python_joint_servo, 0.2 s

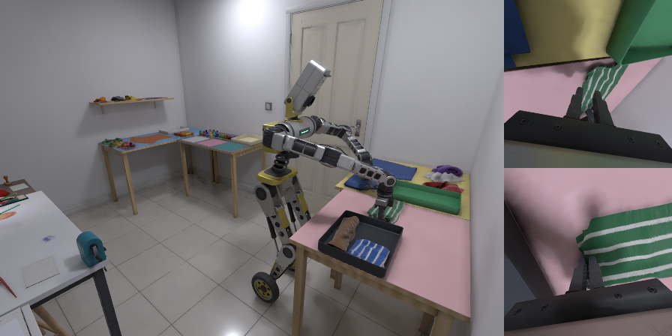R joints 79 -7 -115 35 -74 65 -140, 550 6 776, 0 6 -100, -1 100 6, 6. L joints 48 69 -77 111 57 -30 133, 463 235 817, 53 -40 -75, 82 1 58, 20. Torso joints 400. Base. Camera 746 -1213 1429, -60 72 -34, 77 64 -2
right.servo_j([1.379, -0.118, -2.008, 0.615, -1.294, 1.138, -2.436])
right.gripper.move(0.006)
left.servo_j([0.842, 1.203, -1.343, 1.932, 0.998, -0.523, 2.321])
left.gripper.move(0.020)
torso.move(0.400)
base.move(0.000, 0.000, 0.000)

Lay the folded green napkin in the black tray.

right.servo_j([1.371, -0.127, -2.006, 0.599, -1.293, 1.136, -2.442])
right.gripper.move(0.005)
left.servo_j([0.843, 1.202, -1.343, 1.930, 1.001, -0.523, 2.319])
base.move(0.000, 0.000, -0.001)
